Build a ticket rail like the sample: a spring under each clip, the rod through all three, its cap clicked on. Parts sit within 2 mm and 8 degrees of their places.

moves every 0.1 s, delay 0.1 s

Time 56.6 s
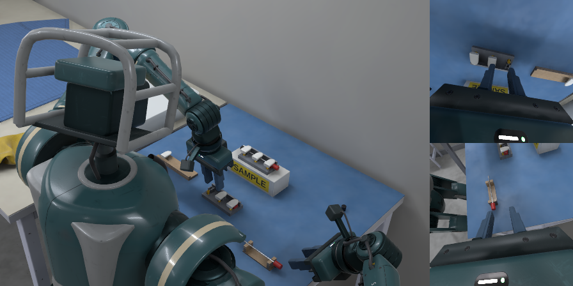C536 R546716441449567554572500569034e555673339 L500717504512598512429500571028e437639542

L463500542e440512511
L463500542e440517507
L463500543501499500500e440521502
L465499541e445521497
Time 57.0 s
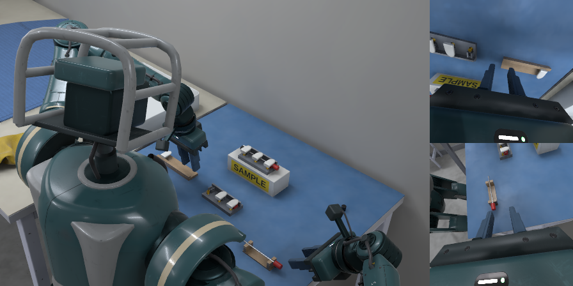C536 R546716441449567554572500569034e555673339 L484716522513598512429501570028e412644546

L468499537e452521494
L475500530e466517493
L483500521500499501500
L490500512
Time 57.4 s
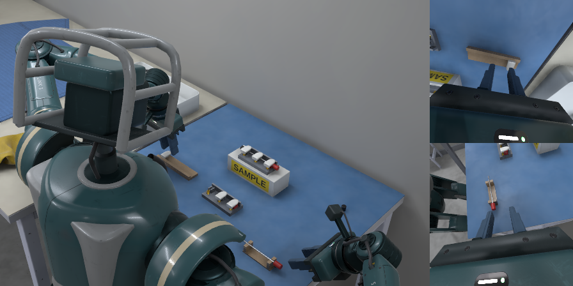C536 R546716441449567554572500569034e555673339 L471716538513598512428501570028e390654544

hold
L499500501
hold
hold
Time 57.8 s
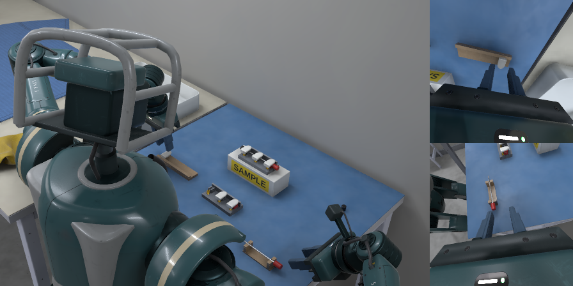C536 R546716441449567554572500569034e555673339 L468716541512598512428500569028e387655543

L501506500
L501512500
L500514500
L500513500
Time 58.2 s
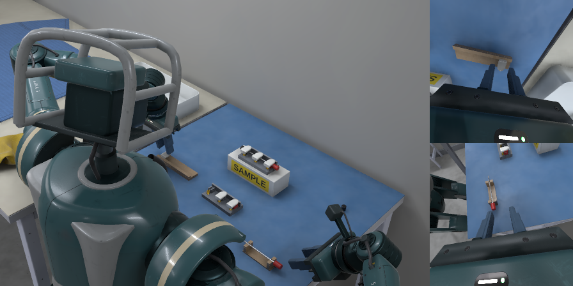C536 R546716441449567554572500569034e555673339 L468720541512598512428500569028e388656544

L500512499
L500510500e501508502
L500506500
hold
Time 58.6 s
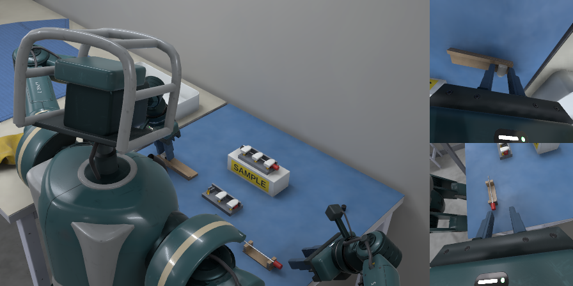C536 R546716441449567554572500569034e555673339 L468724541512598512428500569028e388658545

L500500500501500500472
hold
hold
hold
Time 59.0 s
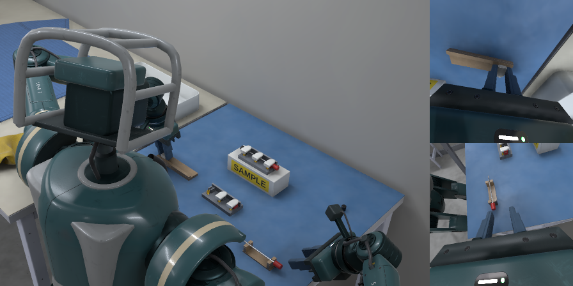C536 R546716441449567554572500569034e555673339 L468724541512598513428500569018e388659545

hold
hold
L500492500
L501483498
L507481491
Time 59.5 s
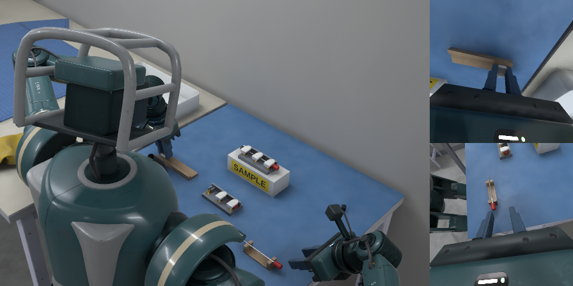C536 R546716441449567554572500569034e555673339 L468722541512598513428500569017e388659545

L516484481
L527491469500501500500
L535497459e553476507
L539500455499501500500e562475503
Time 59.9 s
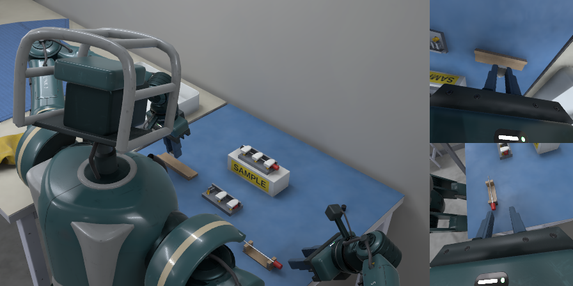C536 R546716441449567554572500569034e555673340 L477716531512598514428499570017e397653546

L540500454e565479498
L537501456499501500500e561484494
L532501461e553489491
L524502472e538494492
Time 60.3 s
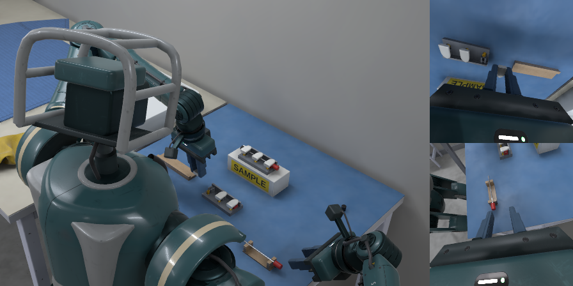C536 R546716441449567554572500569034e555673340 L493717511511598513429499570017e425643546

L515504484
L507504493
L502501498500501499500
L500500500
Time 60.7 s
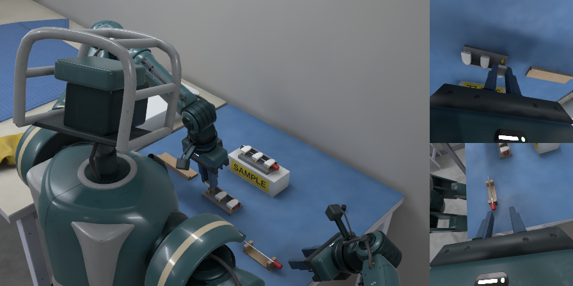C536 R546716441449567554572500569034e555673340 L499718505512598513429499571017e437642543

hold
hold
L500504500
L500508500500499500500
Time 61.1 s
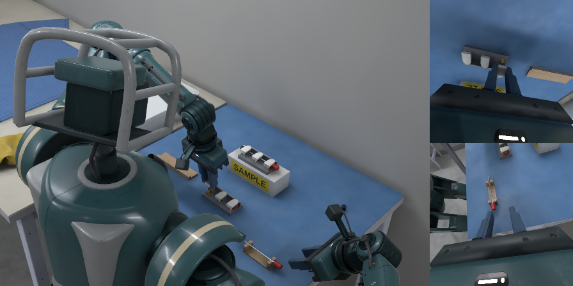C536 R546716441449567554572500569034e555673339 L499718505513598513430500571017e436642543

L500509500
L500507501
L499503501
L498502502
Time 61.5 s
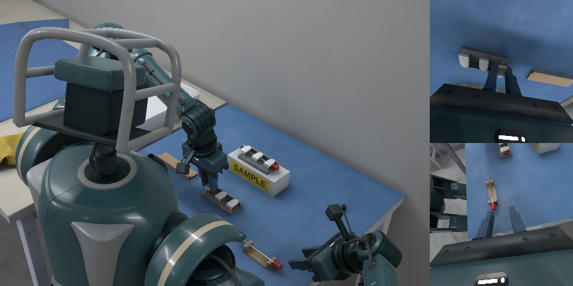C536 R546716441449567554572500569034e555673339 L499721505513598513429500570017e437644544

L499504501
L499507501
hold
L500501500
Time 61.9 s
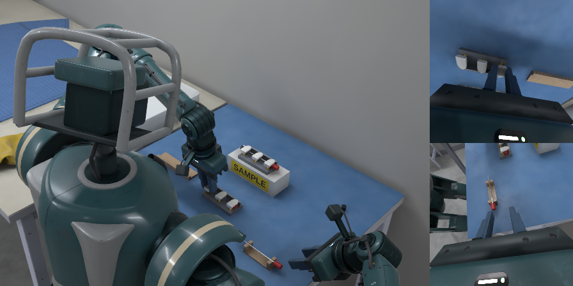C536 R546716441449567554572500569034e555673339 L499723506512598513429500570017e437644544

hold
hold
L500500500500500500511
hold
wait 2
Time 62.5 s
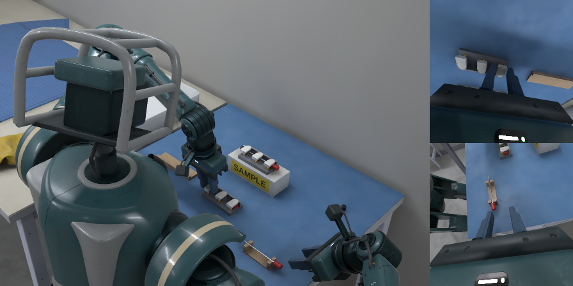C536 R546716441449567554572500569034e555673339 L499723506512598513429500570028e438645544

L500495500
L501487500
L505475499500501499500
L511463499501502498500e497482492
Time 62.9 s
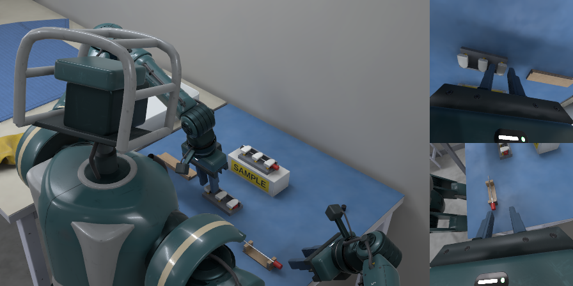C536 R546716441449567554572500569034e555673339 L499720506512598513429500570028e437643544

L523460498503504496506e505480489
L539466497505506493500e517485487
L552479496506508491500e528492486
L560491495507509489500e535498485
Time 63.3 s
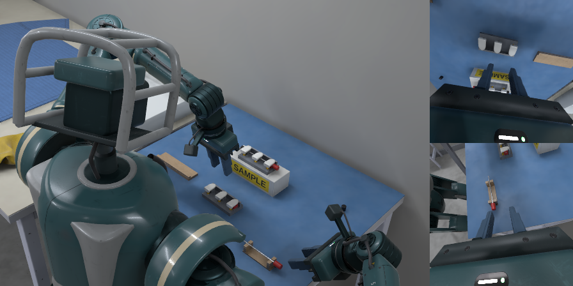C536 R546716441449567554572500569034e555673339 L509705505520597516433501574034e439636540

L564498495507510488500e537503484
L565501495507510487500e536506484
L565501495507510487500e535509483
L564500494508510487500e534511482
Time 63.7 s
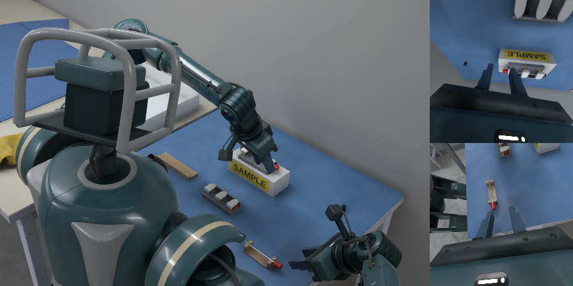C536 R546716441449567554572500569034e555673340 L536702503538590522445503583034e455637533

L564500494508510487500e532513481
L564500494507510487500e531515480
L558504495507509488500e528517481
L547511496506508490500e524519484
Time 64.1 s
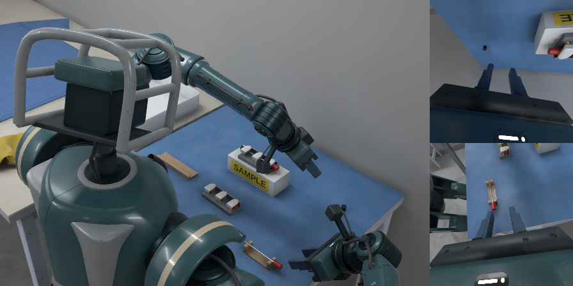C536 R546716441449567554572500569034e555673340 L564702500556579524458502591034e470642524

L532516497504506493500e517518489
L519518499502503496500e511515494
L509514500501501498500
L503507500
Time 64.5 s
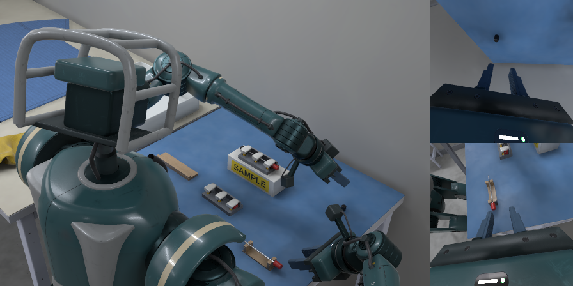C536 R546716441449567554572500569034e555673339 L579708499566571524466500594034e478650519

hold
hold
R493502501500499500496 L502508496500501499494
R485505502 L505516493
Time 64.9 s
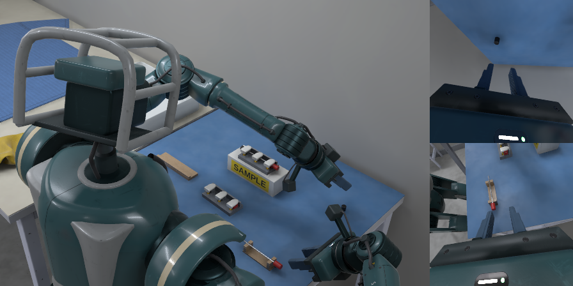C536 R546716441449567554572500569034e555673339 L579710499566571524466500594034e478651518

R480509502500498500497 L507523490500500500500
R480511502 L508525489
R486513502500499500500 L505523492
R494512501 L502517497e505508495
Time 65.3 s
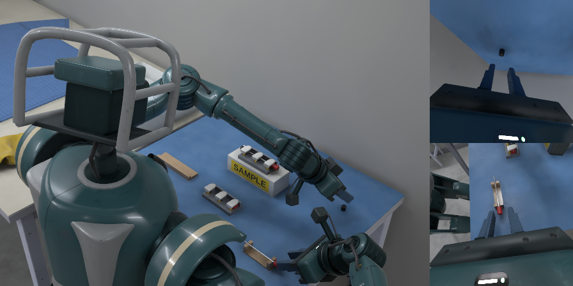C536 R538719442448567552570500571028e555673340 L582718495567571524467500594028e482657515

R499507500 L500509500
R500503500 L500503500
hold
R500500500
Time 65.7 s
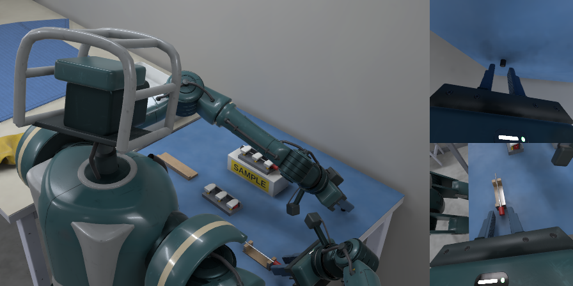C536 R537723443447567552570500571028e556673340 L583723494567570524467500594028e484659514

hold
R501503500 L499503500
R501505500500500500472 L499506500500500500472
R500504500
R500502500
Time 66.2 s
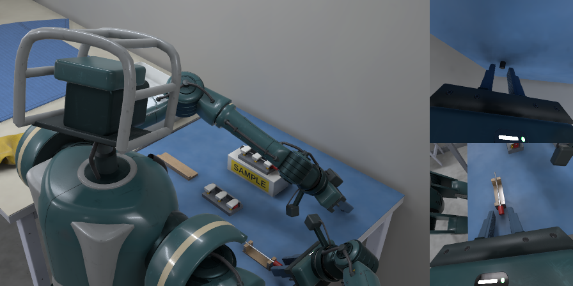C536 R537724443447567552570500571028e556674341 L582725494567570524467500594022e484660514

L500500500
hold
hold
hold
